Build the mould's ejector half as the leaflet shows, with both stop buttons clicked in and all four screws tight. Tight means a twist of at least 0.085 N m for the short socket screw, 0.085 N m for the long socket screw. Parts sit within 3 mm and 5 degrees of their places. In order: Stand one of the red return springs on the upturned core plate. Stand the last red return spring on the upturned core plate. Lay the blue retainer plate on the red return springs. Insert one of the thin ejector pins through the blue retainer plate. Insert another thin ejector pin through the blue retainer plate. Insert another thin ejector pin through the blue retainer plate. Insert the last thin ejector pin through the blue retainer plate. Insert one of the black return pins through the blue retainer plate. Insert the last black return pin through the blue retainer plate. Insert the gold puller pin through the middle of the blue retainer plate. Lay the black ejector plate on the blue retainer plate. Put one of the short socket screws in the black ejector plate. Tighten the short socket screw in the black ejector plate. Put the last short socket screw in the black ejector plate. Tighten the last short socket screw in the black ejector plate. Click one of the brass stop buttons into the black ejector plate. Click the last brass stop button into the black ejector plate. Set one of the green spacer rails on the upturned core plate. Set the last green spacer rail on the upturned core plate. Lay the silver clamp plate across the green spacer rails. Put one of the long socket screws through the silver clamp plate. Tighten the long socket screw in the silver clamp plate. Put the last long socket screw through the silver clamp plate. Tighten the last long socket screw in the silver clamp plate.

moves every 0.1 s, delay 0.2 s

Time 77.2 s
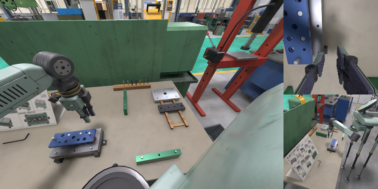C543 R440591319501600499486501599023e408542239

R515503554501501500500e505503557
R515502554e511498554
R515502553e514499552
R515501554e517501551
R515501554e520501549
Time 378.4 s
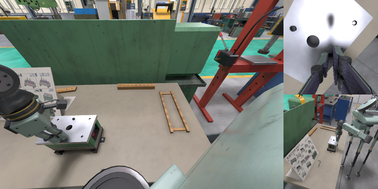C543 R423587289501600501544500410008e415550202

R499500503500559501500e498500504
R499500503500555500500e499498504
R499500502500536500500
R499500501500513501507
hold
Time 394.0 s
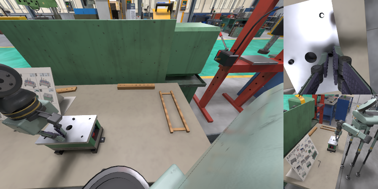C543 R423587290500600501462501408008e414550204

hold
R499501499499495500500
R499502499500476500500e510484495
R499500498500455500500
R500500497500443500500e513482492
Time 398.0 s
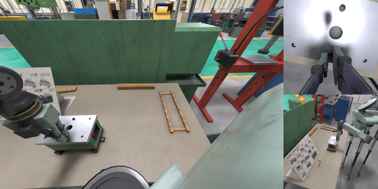C543 R425587288500600501600500505008e416550201

R497500500499559500500e499500501
R497500501500560500500e501497500
R498500501500560500500e501497501
R498500502500558500500e497503503
R499500502500558500500e498501503
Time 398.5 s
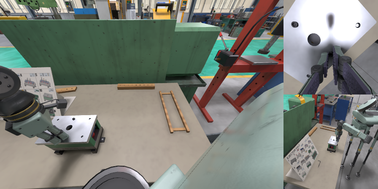C543 R423587289500600501553500415008e416549202

R499500502500559501500e499499503
R500500502500559501500e497502504
R500500502500555500500e498500505
R500500501499536500500e500497502
R500500500500514500507
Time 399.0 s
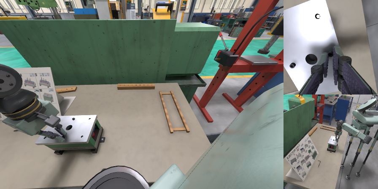C543 R423587291501600500454501411008e414550204

R500500500500502500500
R499500499500496500500
R499501499500477500500
R499500498500456500500
R500500497500444500500e514479492
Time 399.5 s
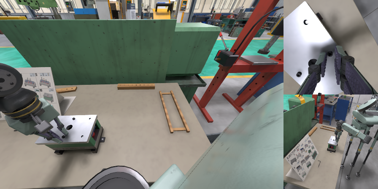C543 R423587290501600500454501411015e415548203

R500500497500442500500e507491495
R501500497500441500500e504497496
R501500497500442500500e503499497
R502500497500441500500e501501498
R502500498500442500500e500502499
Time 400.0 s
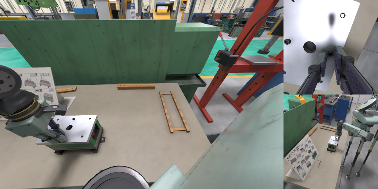C543 R423587289500600500552500415015e420543200

R503500499500442500500e501499499
R503500499500445500500e501499499
R502500499500464500500
hold
hold
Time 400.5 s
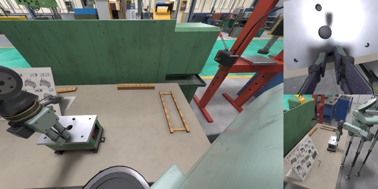C543 R424587288500600500599500490015e420543199

hold
R500500501
R500500501500500500485
hold
hold
hold
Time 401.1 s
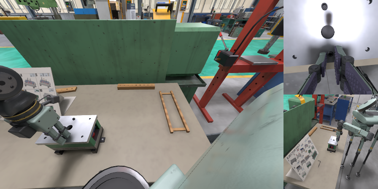C543 R425587288500600500600500492009e420542199

hold
hold
hold
hold
hold
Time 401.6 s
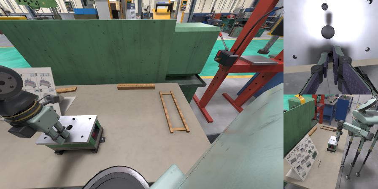C543 R424587288500600500600500492008e420542199

hold
R498500501500524500500
R497500501500545500500
R498500501500536500500
hold
R500500500500503500500
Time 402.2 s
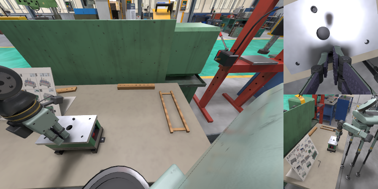C543 R424587289500600500589500455008e416549202

hold
hold
R499500501500520500500e500500501
R498500501500536500500e497504503
R498501501500529500500
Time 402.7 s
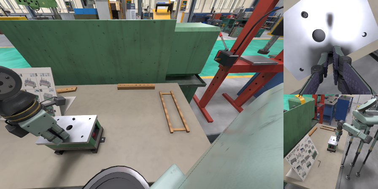C543 R424587289500600500582500443008e415550202

hold
hold
hold
R499501499499500500510
R498501499499500500506
hold
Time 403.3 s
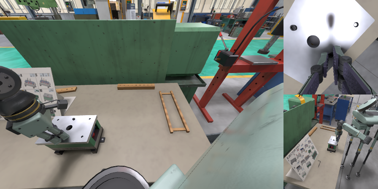C543 R424587289500600501565500424009e414552203

R500500500
R501496500
R501489500
R503481498500500500535
R507475494
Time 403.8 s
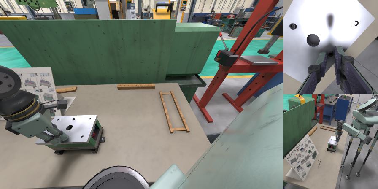C543 R423586289500600500565500424015e414551203

R510473491
R512472488
R513473488
R512477489e510488494
R508484493
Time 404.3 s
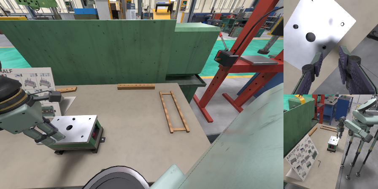C543 R428573285500600500565500424040e418545201

hold
R500499499
hold
hold
hold
